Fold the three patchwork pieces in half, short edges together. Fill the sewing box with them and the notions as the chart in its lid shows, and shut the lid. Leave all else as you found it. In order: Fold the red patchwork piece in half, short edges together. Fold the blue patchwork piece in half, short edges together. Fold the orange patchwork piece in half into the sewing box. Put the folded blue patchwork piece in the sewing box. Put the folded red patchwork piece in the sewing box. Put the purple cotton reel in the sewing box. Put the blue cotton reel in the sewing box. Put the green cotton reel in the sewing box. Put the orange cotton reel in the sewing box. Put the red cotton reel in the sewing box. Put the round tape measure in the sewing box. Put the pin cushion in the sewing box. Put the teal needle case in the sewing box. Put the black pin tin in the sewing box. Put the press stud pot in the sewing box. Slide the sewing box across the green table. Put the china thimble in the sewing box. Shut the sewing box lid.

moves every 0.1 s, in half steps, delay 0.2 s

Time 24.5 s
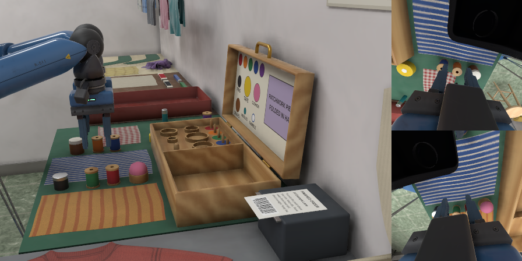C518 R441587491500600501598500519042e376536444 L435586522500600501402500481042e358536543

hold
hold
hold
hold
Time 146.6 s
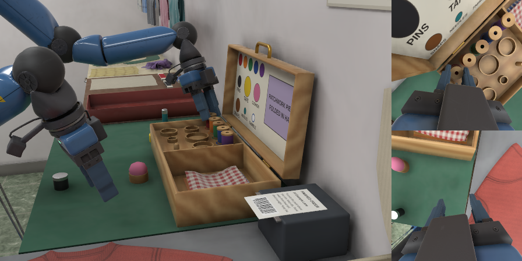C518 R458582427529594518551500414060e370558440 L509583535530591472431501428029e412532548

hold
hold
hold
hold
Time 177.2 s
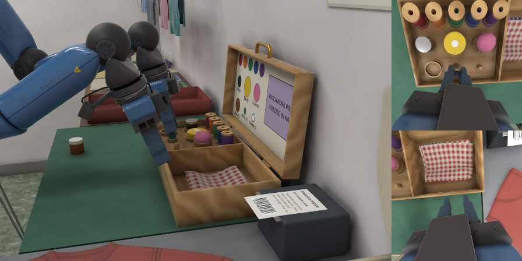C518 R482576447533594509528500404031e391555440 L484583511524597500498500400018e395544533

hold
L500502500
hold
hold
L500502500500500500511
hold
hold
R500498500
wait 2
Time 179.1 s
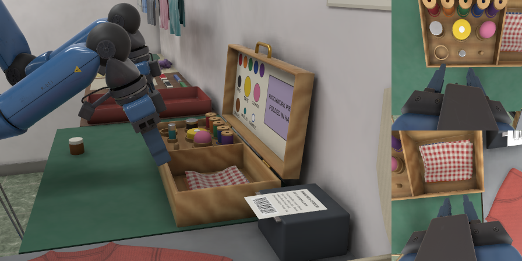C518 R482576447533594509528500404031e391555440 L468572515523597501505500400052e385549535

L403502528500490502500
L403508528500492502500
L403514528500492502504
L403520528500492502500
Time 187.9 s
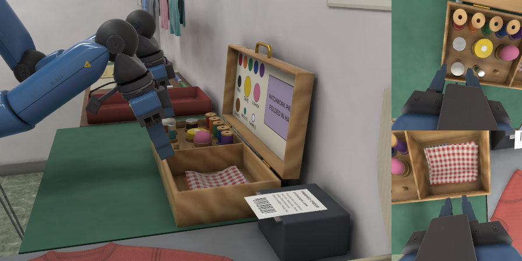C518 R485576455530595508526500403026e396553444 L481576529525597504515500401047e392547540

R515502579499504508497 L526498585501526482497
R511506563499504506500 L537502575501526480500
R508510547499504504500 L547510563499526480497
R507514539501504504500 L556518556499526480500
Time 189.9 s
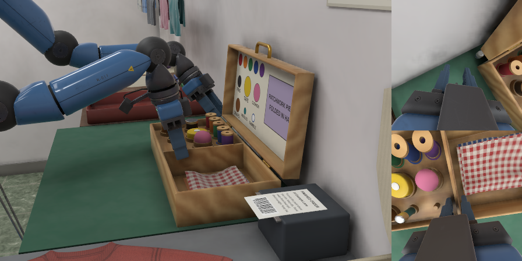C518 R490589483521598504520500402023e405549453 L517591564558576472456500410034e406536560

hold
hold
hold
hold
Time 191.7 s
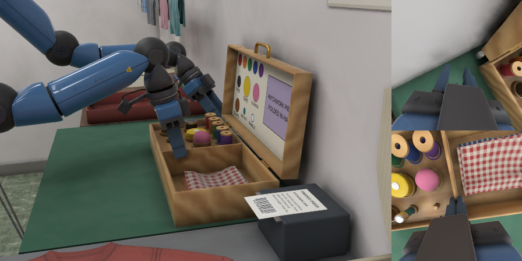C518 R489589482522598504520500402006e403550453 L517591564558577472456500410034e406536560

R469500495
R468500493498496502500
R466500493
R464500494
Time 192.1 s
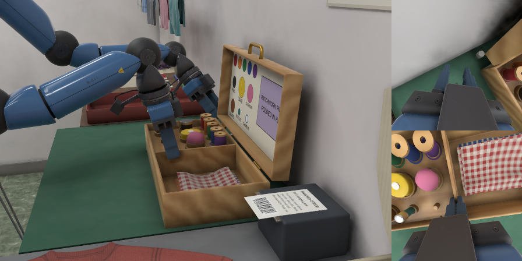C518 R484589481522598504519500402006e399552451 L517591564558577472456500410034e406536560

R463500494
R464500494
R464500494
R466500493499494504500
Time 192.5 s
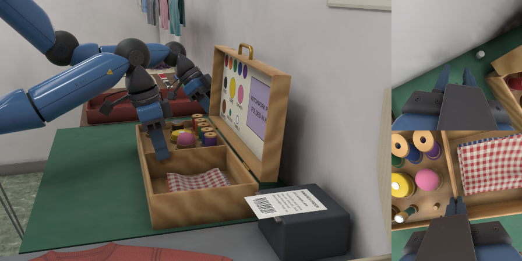C518 R479589480522598504519500402006e394554450 L517591564558577472456500410034e406536560

R469500495
R473500496
R475500496
hold
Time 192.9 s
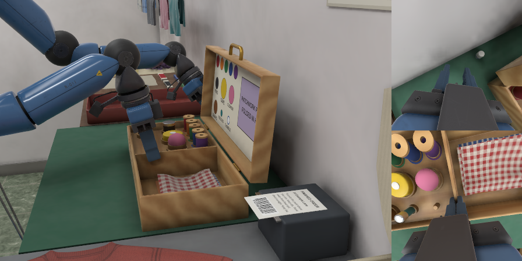C518 R474589479522598504520500402006e390555448 L517591564558577472456500410034e406536560

hold
hold
R483500497
R477500496
R468500493
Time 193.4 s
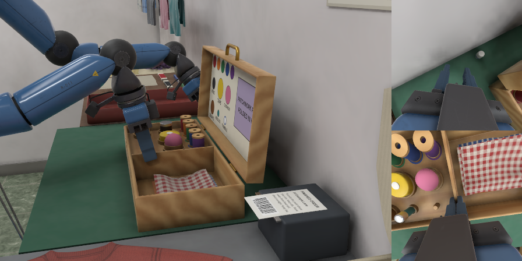C518 R473589479522598504520500402006e389555448 L517591564558577472456500410034e406536560

R464500494
R464500492
R464500492
R462500492
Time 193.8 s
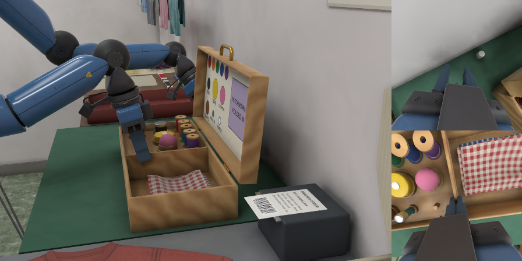C518 R468589478522598504520500402006e384556446 L517591564558577472456500410034e406536560

R462500492
R462500490
R460500490
R464500492
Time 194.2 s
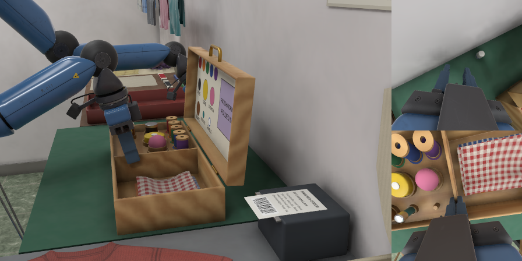C518 R462589477522598504520500402006e379557444 L517591564558577472456500410034e406536560

R468500493
R470500493
R475500494
R481500495
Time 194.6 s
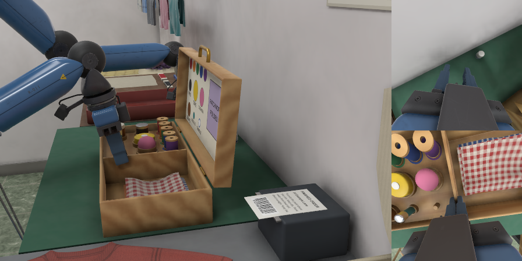C518 R457589476522598504520500402006e374557442 L517591564558577472456500410034e406536560

hold
R489500498
hold
R489500498498498502516
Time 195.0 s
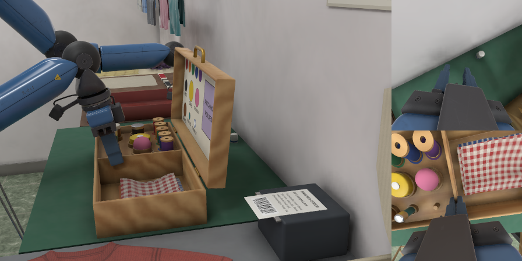C518 R455589475522598504520500402006e373557441 L517591564558577472456500410034e406536560

hold
hold
hold
hold
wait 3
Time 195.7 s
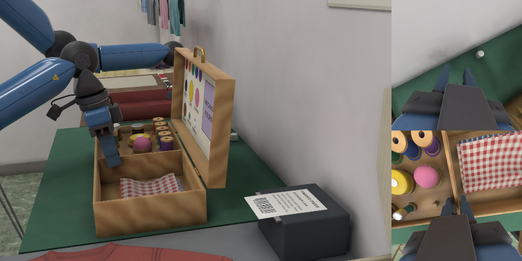C518 R453589475521598504521500402022e373557441 L517590564558576472456500410034e406536560

hold
hold
R502476500 L508500472
R504452499 L517502446
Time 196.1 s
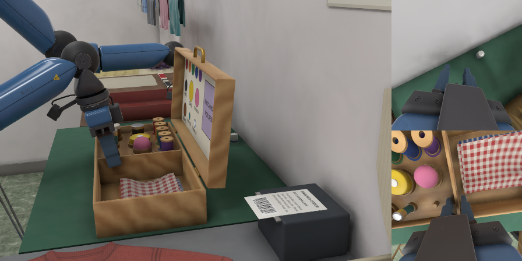C518 R454589475520598504521499402022e373557441 L517591564558577472456500410034e406536560

R510442498500496498500 L520504440
R513444494497490496500 L519504446
R515452483495482495500 L515502457
R514462477492474491500 L511500468
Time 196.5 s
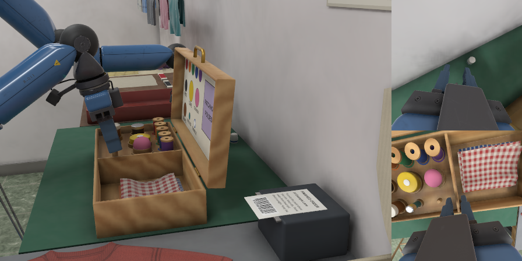C518 R456578474522597504525498403022e378557443 L521592552558577472456500410034e409535556

R514470473492470489500 L506500477
R514476473492468489500 L505498481
R514480473490468489500 L503500483
R516482473490470489500 L504500487
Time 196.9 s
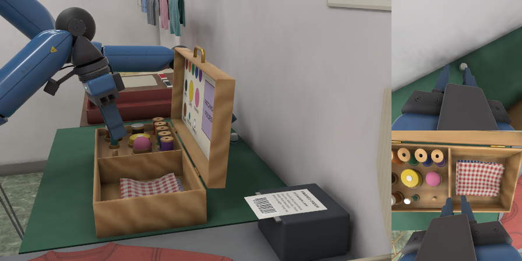C518 R459571469528596504545491411022e379557443 L523592546558577472456500410034e411533553

R516484473492470489500 L504500489
R514482473492468487500 L504498489
R512482474490470488500 L502498489
R514482473490470488500 L503500491
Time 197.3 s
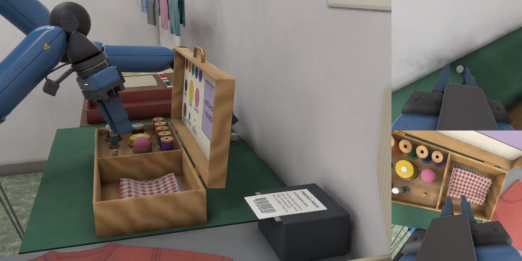C518 R462567463535593506564480425022e378557442 L524592544558577472456500410034e412533552

R516482475490470488500 L503502491
R514482475488470488503 L503500493
R516478475488470488500 L501502494
R516474475490470488500 L501502496
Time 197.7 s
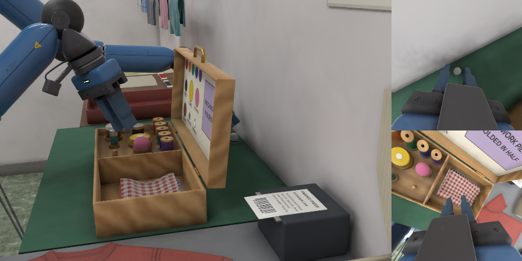C518 R465563457542590507577468444022e377557441 L525592542558577472456500410034e412532551

R518470477488472488500 L501502496
R520468476486472486500 L503502495
R523466478486472486500 L503506495
R525464478486472486500 L504508497
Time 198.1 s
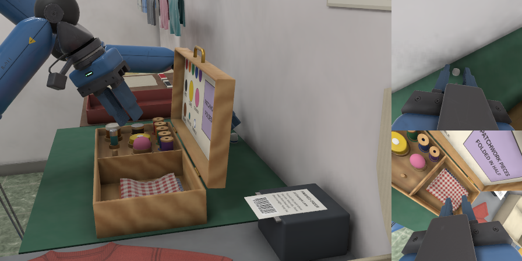C518 R470557452549587509583457466025e380557441 L525593541558577472456500410034e413531551

R523466482486474486500 L502510498
R522468484485474484500 L500512498
R518470487483474485500 L500514498
R514474489484474487500 L500514500
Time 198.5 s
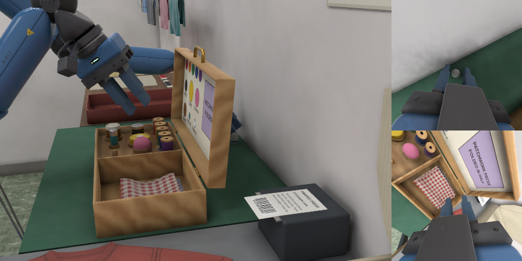C518 R475549448556582511583445489025e384556440 L526595540558577472456500410034e414530551

R515476491484474487500 L498518500
R513480494484478487500 L498518500
R508488497490486491500 L500510500
R502496500497496496500 L500502500
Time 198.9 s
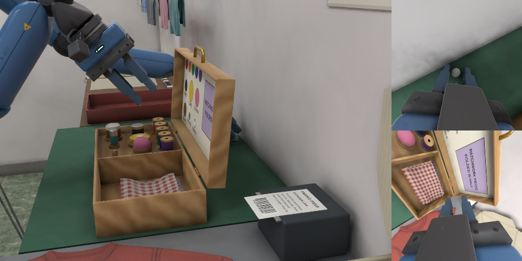C518 R478544446562577512576437512025e386556440 L525599540558577472456500410034e416529551

hold
hold
L500500500500500500466
hold
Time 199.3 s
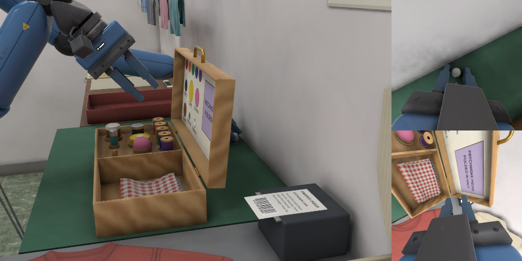C518 R478544446563576512575436514025e386556440 L526599540558577472456500410034e416528551

hold
hold
hold
L498500500
hold
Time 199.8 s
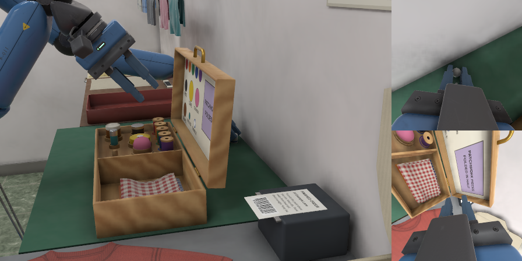C518 R478544446563576512575436514025e386556440 L526600540558576472456500410020e416528551

hold
L497488505
L494476515
L487470541
L477468567
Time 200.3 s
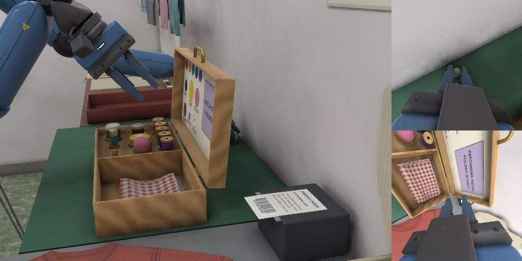C518 R479544446563577512575436514025e386556440 L525597541558577472456500410020e414530551

L466466579
L457464580
L440460565500498500500
L424454543500494500500
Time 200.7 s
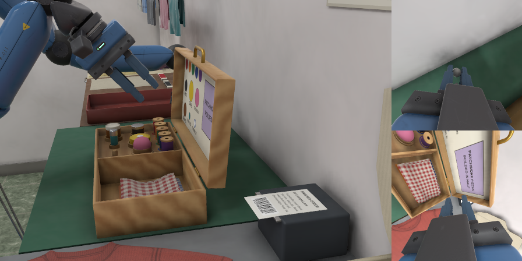C518 R478544446563576512575436514025e386556440 L518590558558576472456500410020e406537558

L415454516500492500500
L410456497500492500500
L408458485500494500500
L409462479498492500500
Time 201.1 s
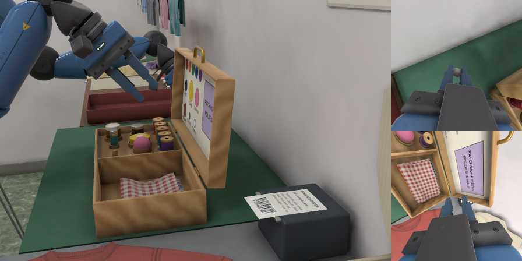C518 R478544446563576512575436514025e386556440 L500580563560576475461501408020e388548556

L409468475498492502500
L408476471500492502500
L412482458500492500500
L419488442500492500500
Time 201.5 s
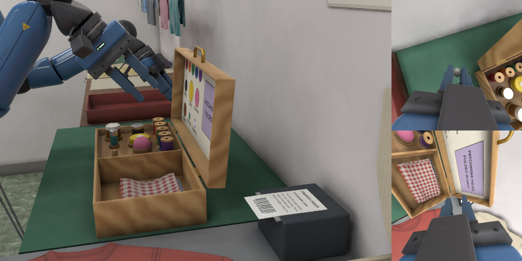C518 R478544446563577512575436514025e386556440 L479572558561577479467501406020e371555551

L431492426498494500500
L443494414498496500500
L452496409500496500500
L458496408500494500500
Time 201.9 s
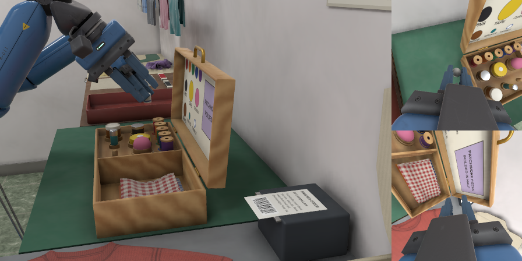C518 R478544446563576512575436514025e386556440 L463570543562577482472500404020e354557546

L466498404498494500500
L471500401498494500500
L479500400500494500500
L485502399500494500500
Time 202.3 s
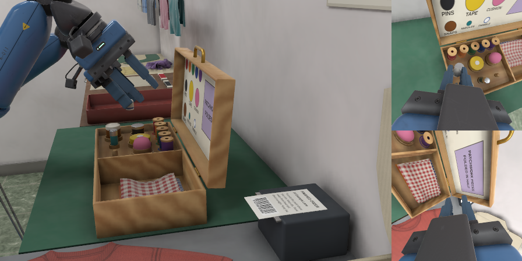C518 R478544446563576512575436514025e386556440 L456570522563577486477500403020e348558546

L489504400498494500500
L491506400498494500500
L493510408500496500500
L497512421500496500500
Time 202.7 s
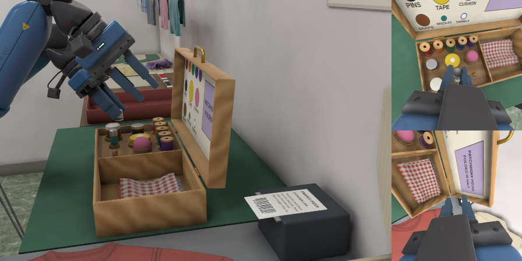C518 R478544446563576512575436514025e386556440 L453571500564576489483500402020e353557544

L500520449
L500530478
L501540494
L502542498
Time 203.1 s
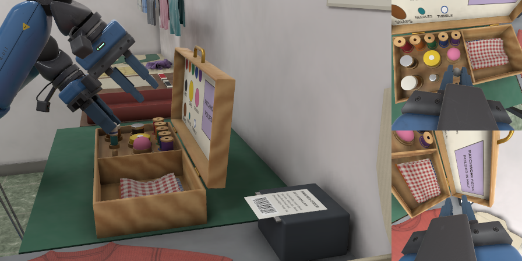C518 R478544446563576512575436514025e386556440 L453575488564577491485501401020e356557540

L500528498
hold
hold
hold
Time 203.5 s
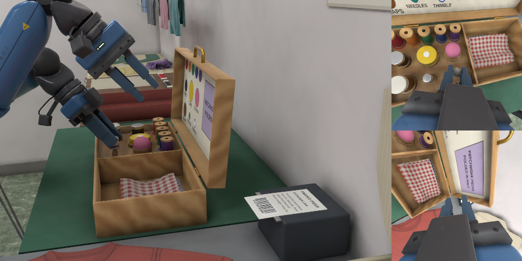C518 R478544446563576512575436514025e386556440 L453581487564576490484500401020e355557541

L500502500
L500504500
L500506500
L500506500
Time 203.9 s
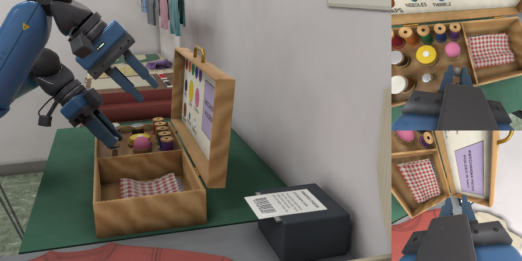C518 R478544446563576512575436514025e386556440 L453582487564576490484500401020e355557541

L500508500
L500508500
L500508500
L500510500
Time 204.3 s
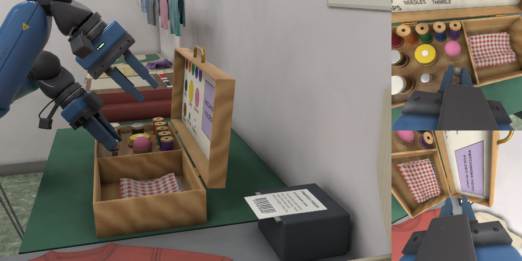C518 R478544446563576512575436514025e386556440 L453584487564576490484500401020e355557542

L500510500
L500508500
L500508500
L498508500
